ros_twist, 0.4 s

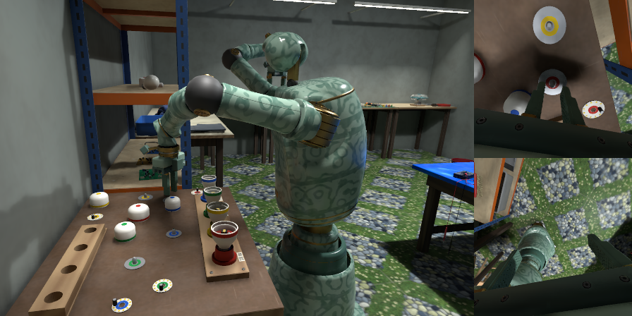R 91 -520 337, 0 1 -100, -68 -73 -1, 110. L 535 90 38, 0 0 -100, -48 -88 0, 26. Base. Camera 357 1023 411, -4 -96 -27, -100 4 2

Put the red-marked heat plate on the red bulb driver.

right_twist: {linear: {x: 0.000, y: 0.000, z: 0.000}, angular: {x: 0.00, y: 0.00, z: 0.00}}
right_gripper: {position: 0.110}
left_twist: {linear: {x: 0.000, y: 0.000, z: -0.047}, angular: {x: 0.00, y: 0.00, z: 0.00}}
left_gripper: {position: 0.026}
cmd_vel: {linear: {x: 0.000, y: 0.000}, angular: {z: 0.000}}
